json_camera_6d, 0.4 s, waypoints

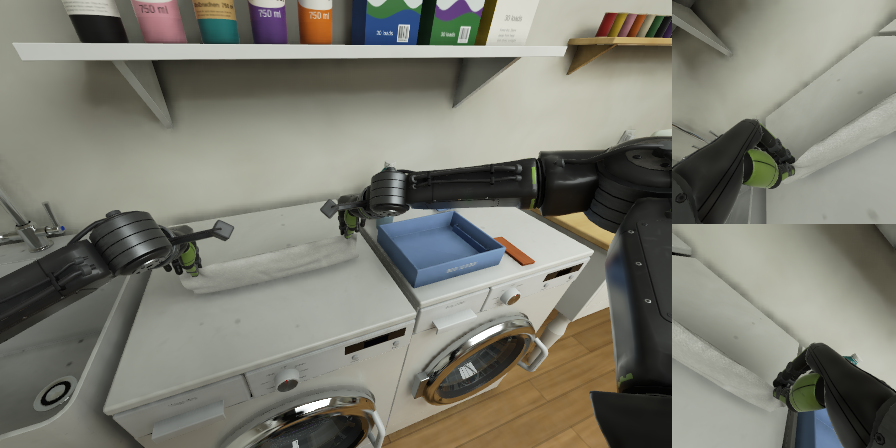R 27 18 639, -7 71 70, -35 -68 64, 0, tips 16 40 125, 22 51 126, 7 49 126, -13 47 121, -27 49 110. L -292 89 534, -8 71 70, 36 67 -65, 0, tips 15 -38 125, 22 -50 126, 5 -48 126, -13 -47 122, -28 -49 109. Base. Camera 1339, 0 -83 -55
{"right": {"position": [0.027, 0.018, 0.639], "rotation": [-0.934, 0.201, -0.296, -0.350, -0.680, 0.645], "gripper": 0.000, "thumb": [0.016, 0.040, 0.125], "index": [0.022, 0.051, 0.126], "middle": [0.007, 0.049, 0.126], "ring": [-0.013, 0.047, 0.121], "little": [-0.027, 0.049, 0.110]}, "left": {"position": [-0.292, 0.089, 0.534], "rotation": [0.931, -0.199, 0.306, 0.357, 0.675, -0.646], "gripper": 0.000, "thumb": [0.015, -0.038, 0.125], "index": [0.022, -0.050, 0.126], "middle": [0.005, -0.048, 0.126], "ring": [-0.013, -0.047, 0.122], "little": [-0.028, -0.049, 0.109]}, "base": [0.000, 0.000, 0.000]}

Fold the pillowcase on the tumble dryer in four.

{"right": {"position": [0.047, 0.093, 0.626], "rotation": [-0.934, 0.204, -0.293, -0.354, -0.648, 0.674], "gripper": 0.000, "thumb": [0.020, 0.077, 0.105], "index": [0.018, 0.029, 0.115], "middle": [0.005, 0.038, 0.119], "ring": [-0.013, 0.047, 0.121], "little": [-0.027, 0.049, 0.110]}, "left": {"position": [-0.271, 0.163, 0.520], "rotation": [0.931, -0.196, 0.308, 0.360, 0.636, -0.682], "gripper": 0.000, "thumb": [0.020, -0.077, 0.104], "index": [0.018, -0.028, 0.115], "middle": [0.005, -0.037, 0.120], "ring": [-0.013, -0.047, 0.122], "little": [-0.028, -0.049, 0.109]}, "base": [0.000, 0.000, 0.000]}
